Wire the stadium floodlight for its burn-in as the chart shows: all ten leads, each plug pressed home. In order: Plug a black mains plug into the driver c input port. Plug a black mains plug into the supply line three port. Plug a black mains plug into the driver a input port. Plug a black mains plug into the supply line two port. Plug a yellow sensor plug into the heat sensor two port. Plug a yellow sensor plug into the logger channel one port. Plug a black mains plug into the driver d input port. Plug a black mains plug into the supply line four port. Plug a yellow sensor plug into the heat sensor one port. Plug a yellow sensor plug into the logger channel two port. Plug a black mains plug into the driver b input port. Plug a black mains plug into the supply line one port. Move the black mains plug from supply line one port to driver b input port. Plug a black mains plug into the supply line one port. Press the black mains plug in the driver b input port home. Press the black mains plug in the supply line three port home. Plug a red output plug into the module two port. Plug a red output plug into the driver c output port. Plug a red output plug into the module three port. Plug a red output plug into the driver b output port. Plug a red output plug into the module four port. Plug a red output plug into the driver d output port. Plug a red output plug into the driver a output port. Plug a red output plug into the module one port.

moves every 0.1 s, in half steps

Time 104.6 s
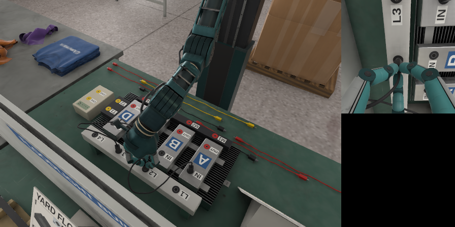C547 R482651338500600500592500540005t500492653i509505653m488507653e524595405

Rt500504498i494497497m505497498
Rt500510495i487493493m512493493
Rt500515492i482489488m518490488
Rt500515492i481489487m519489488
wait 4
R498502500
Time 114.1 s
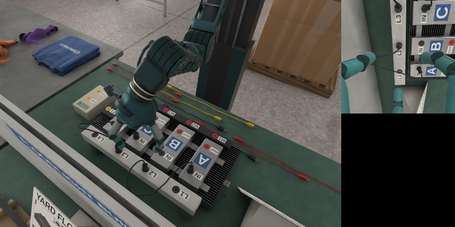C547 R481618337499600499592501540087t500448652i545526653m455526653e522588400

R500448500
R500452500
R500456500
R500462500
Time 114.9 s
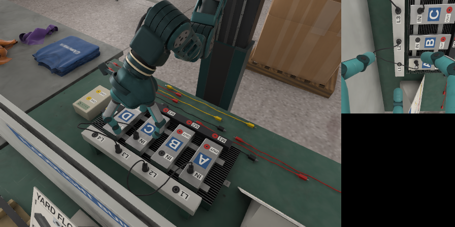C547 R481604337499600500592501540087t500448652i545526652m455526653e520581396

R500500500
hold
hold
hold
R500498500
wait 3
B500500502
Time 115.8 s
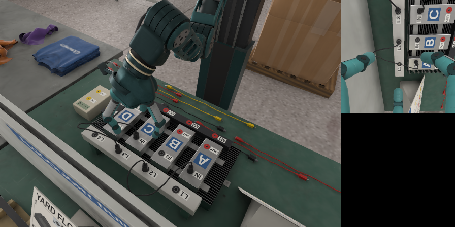C547 R481604337499600500592501540087t500448652i545526652m455526653e520581396

B500500506
B500500514
B500500522
R502500498 B500500529
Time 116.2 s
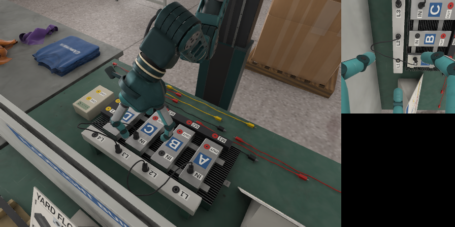C547 R486604335500600500590501543087t500448652i545526652m455526653e523581395

B500500536
B500500543
R502500500 B500500549
R502500500 B500500555
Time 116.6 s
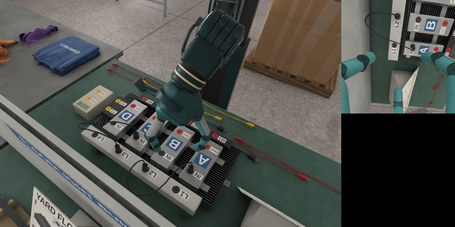C547 R508604326500600500584501555087t500448652i545526652m455526653e534581391

B500500561
R502500500 B500500566
B500500571
R502500500 B500500575
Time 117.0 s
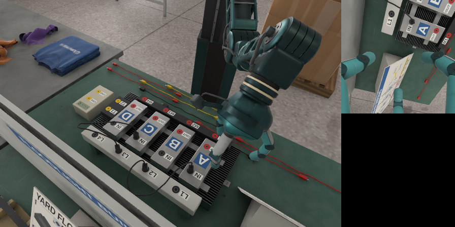C547 R539604318500600500571501570087t500448652i545526652m455526653e551581387

B500500579
B500500583
B500500585
R502498500 B500500586
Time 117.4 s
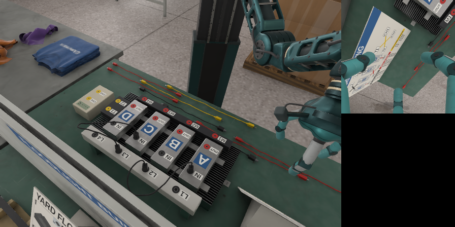C547 R573604317500600500555501583087t500448652i545526652m455526653e573581388

B500500588
B500500589
B500500589
B500500588
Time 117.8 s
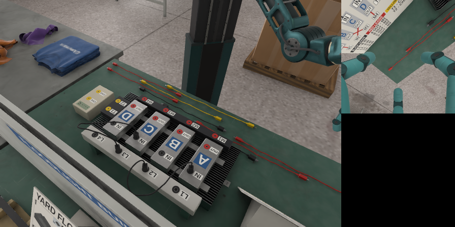C547 R619604327500600500529501596087t500448652i545526652m455526653e597581394

B500500587
B500500585
B500500582
B500500579
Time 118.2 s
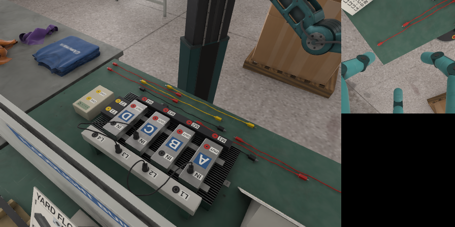C547 R655604346500600499506501600087t500448652i545526652m455526653e617581405

R498500500 B500500575
B500500570
B500500566
B500500561
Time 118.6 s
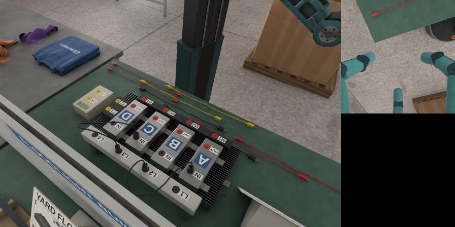C547 R680604367500600499485501599087t500448652i545526652m455526653e631581418

R498500500 B500500555
B500500548
B500500542
R498500498 B500500535
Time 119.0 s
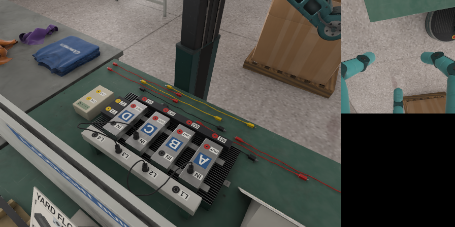C547 R693604383500600499473501596087t500448652i545526652m455526653e640581429

B500500527
B500500520
R498500498 B500500513
hold
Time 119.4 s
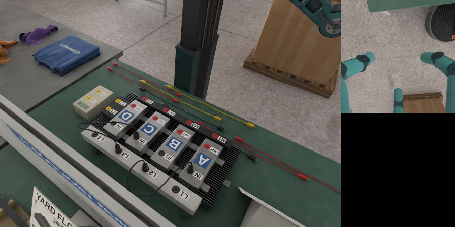C547 R699604392500600499467501594087t500448652i545526652m455526653e643581434

B494500501
B483500500
B469500500
B457500499
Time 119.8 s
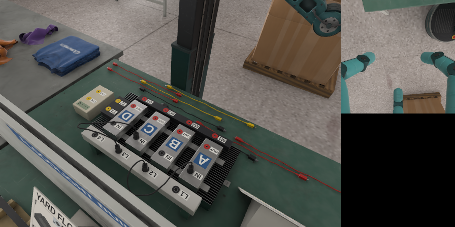C547 R693605396500600500467500594087t500448652i545526652m455526653e638581438

B446500499
B439500499
R496496502 B435500500
B434500500
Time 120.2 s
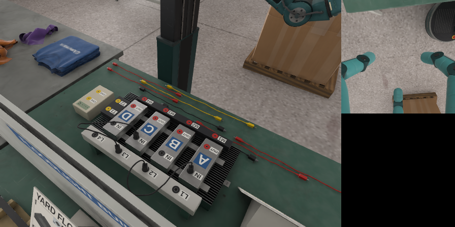C547 R672603413500600499467501594087t500448652i545526652m455526653e619581453

B437500500
B443500499
B450500499
B461500500
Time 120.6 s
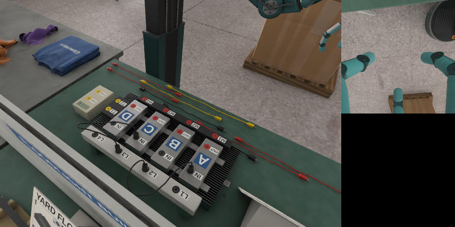C547 R654603428501600499467501594087t500448652i545526652m455526653e600581469

B474500500
B487500500
B497500497
B501500492
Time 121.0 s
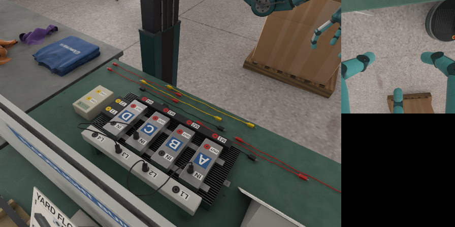C547 R650603430500600499468501595087t500448652i545526652m455526653e595581473

B501500484
B500500476
R494496502 B500500468
B500500461
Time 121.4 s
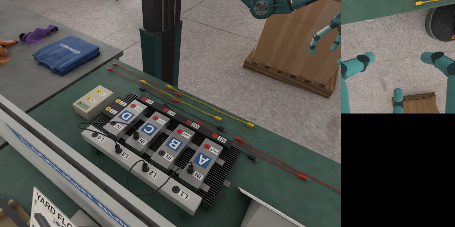C547 R643603420500600499475501597087t500448652i545526652m455526653e592581468

R498500498 B500500455
R500502496 B500500448
B500500442
B500500437
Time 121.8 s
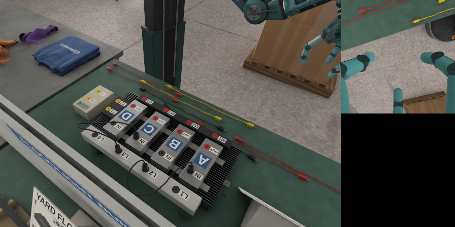C547 R626604400500600499490501599087t500448652i545526652m455526653e583581457

B500500432
R496498500 B500500427
B500500423
B500500421
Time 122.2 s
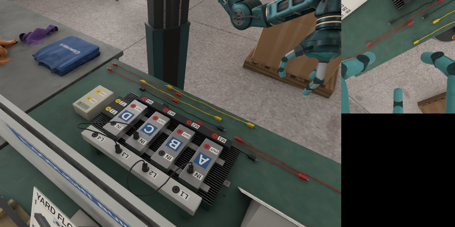C547 R598604379500600499511501599087t500448652i545526652m455526653e569581444

B500500417
B500500415
B500500413
B500500412
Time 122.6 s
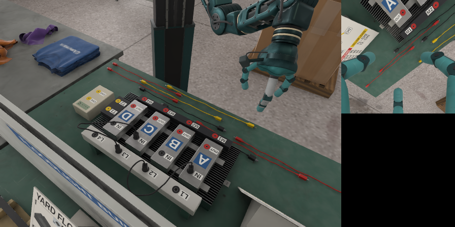C547 R561604363500600500535500594087t500448652i545526652m455526653e549581433

B500500411
B500500411
B500500413
B500500415
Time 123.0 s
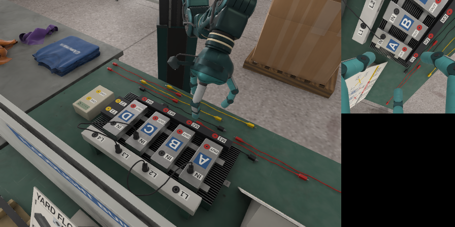C547 R520604356500600500558500582087t500448652i545526652m455526653e525581427

B500500417
B500500419
B500500423
B500500427
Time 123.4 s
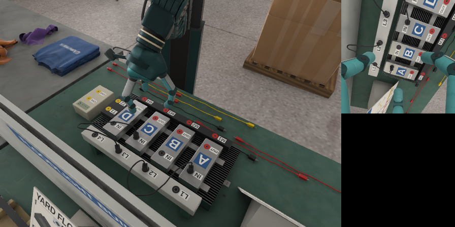C547 R482604359500600500575500566087t500448652i545526652m455526653e503581426

B500500433
B500500437
R502500500 B500500443
B500500449
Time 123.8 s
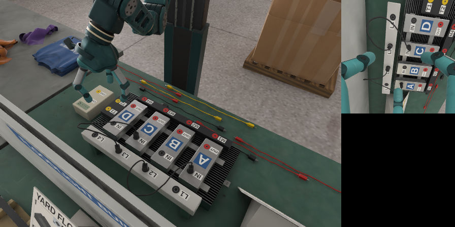C547 R457604366500600500584500554087t500448652i545526652m455526653e486581430

R502500500 B500500456
B500500463
B500500470
R502500498 B500500477
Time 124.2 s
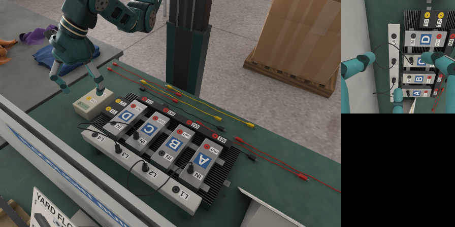C547 R439604374500600500590500543087t500448652i545526652m455526653e476581434

B500500484
R504498498 B500500492
hold
hold
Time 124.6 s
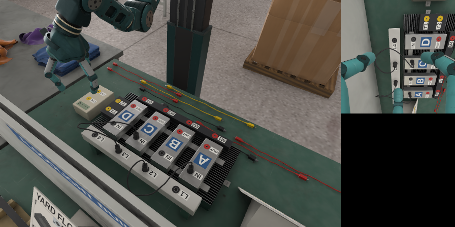C547 R436603375500600500591501541087t500448652i545526652m455526653e474581435

R500500500
hold
hold
R530506497494504490500t500503500i497498500m503498500
R566512493489508480500t500509500i492496500m508496500
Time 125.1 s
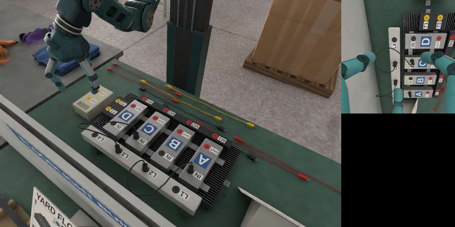C547 R436604375500600499591500541087t500448652i545526652m455526653e474581435

R598520490485512471500t500512500i490494500m510494500
R612526490483514467500t500512500i490494500m510494500
R620534493485516463500t500512500i490494500m511494500
R622538497488516461500t500512500i489494500m511494500
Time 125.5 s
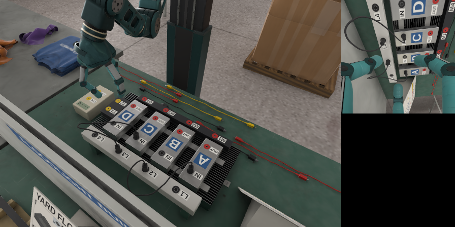C547 R461609373523596486593482532060t500462653i533519653m467519653e481589438

R622544501492516460500t500512500i489494500m511494500
R620548505494518460500t500512500i489494500m511493500
R620552509498518460500t500503499i498499499m502499499
R620554515502520460500t500509497i488493495m512493495
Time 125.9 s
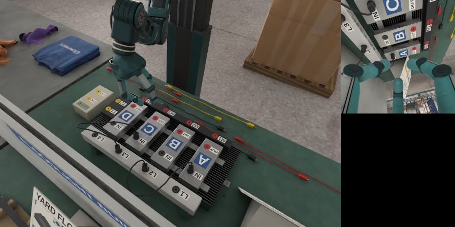C547 R487619374546586477588458522033t500476652i522513653m478513653e488599444

R615558519506522460500t500502500i498499500m503498500
R613562522508522460500t500503501i498499501
R611564526510524460500t500499501m498501501
R609566530513526463500t500512495i485491493m515491492
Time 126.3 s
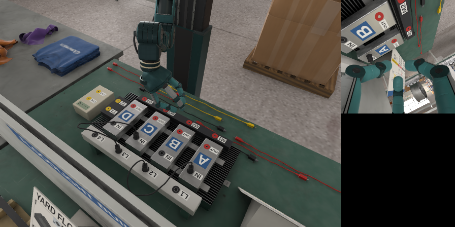C547 R512631378564571472575434506027t500479652i519511652m482511652e496608454

R607568534517528463500t500501500i499499500m501500500
R605570536521530465500t500506498i492495496m508495497
R602570540523530465500t500494503i506504504m493504504
R602570542525532467500
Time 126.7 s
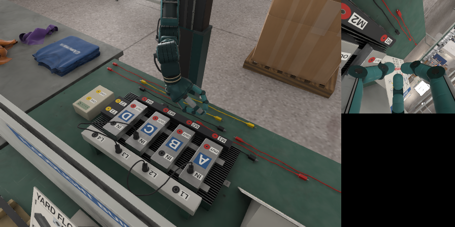C547 R534645386574558467555419481012t500484651i512507650m488507650e502615465

R602572546529534467500i505503503
R600572546533536469500
R598572548537538471500
R600572550539538474500
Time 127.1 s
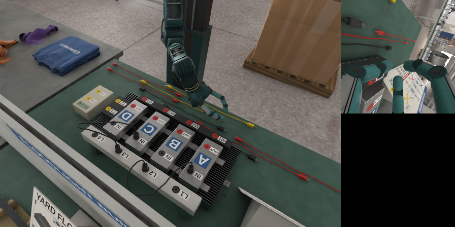C547 R555660395577550460528418450023t500480652i517510653m483510652e506619475

R600572552541540474500
R602568550543542476500
R602564550547542478500
R600558550547540480500
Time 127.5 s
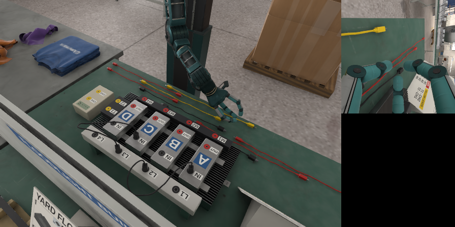C547 R576674406572551453496436423023t500480652i517510653m483510652e511621480

R588548544543534484500
R573538531535528487500
R549528514520518493500
R528522503510508496500
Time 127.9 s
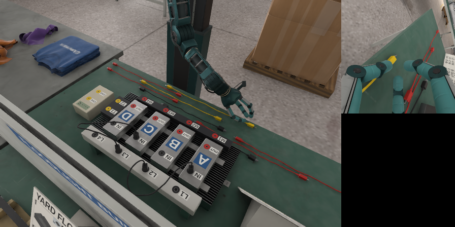C547 R591683414567557452474458413023t500480652i517510653m483510652e517620479

R512510496
hold
hold
hold
hold
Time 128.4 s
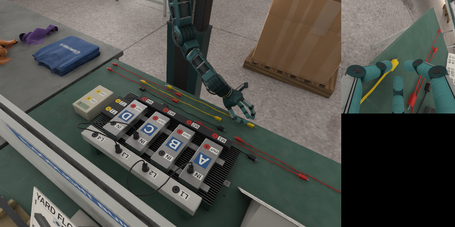C547 R593684413567557452473459413023t500480652i517510653m483510652e518619478

hold
R500500498
hold
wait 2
R504506496
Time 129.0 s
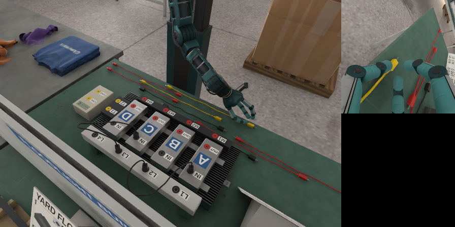C547 R593684413567557452473459413023t500480652i517510653m483510652e518619477

R508516494
R510520492
R510520492
R510518492500502500500
